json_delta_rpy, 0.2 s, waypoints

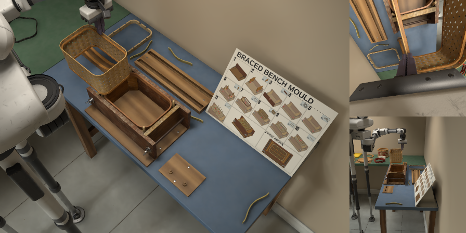R 563 287 296, -3 0 -100, -98 -22 3, 2. Base. Camera 219 -701 1264, 30 45 -84, 82 -57 -1

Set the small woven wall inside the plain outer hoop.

{"arm": {"position": {"x": 21.8, "y": -58.7, "z": -0.2}, "rotation": {"roll": -0.3, "pitch": 0.0, "yaw": -0.1}, "grip": 0.00}}
